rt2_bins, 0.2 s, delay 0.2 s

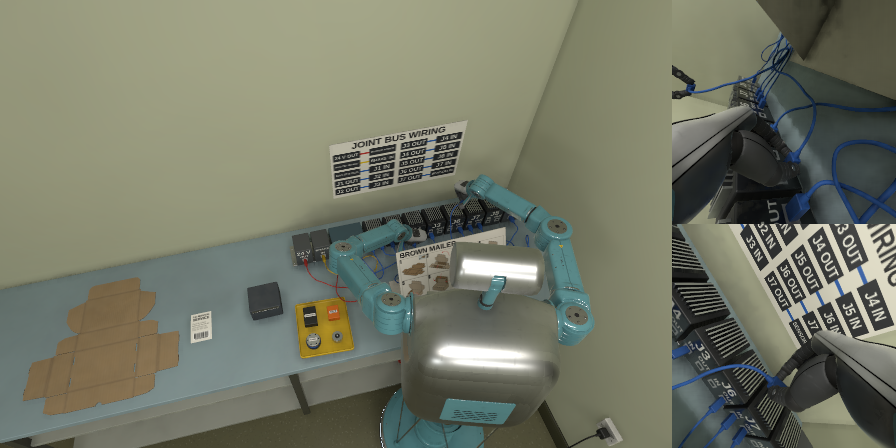R 668 -53 217, 11 -22 -97, 89 46 0, 4, tips 16 33 124, 17 59 125, 6 45 63. L 573 127 48, 33 8 -94, -30 95 -3, 3, tips 15 -34 125, 16 -59 125, 7 -45 62. Base. Camera -504 288 1492, 62 10 -78, 9 -99 -5

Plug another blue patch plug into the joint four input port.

0 128 128 128 128 128 128 255 128 128 128 128 128 128 128 128 128 131 129 129 128 128 128 255 128 128 128 128 128 128 128 128 128 128 128 128
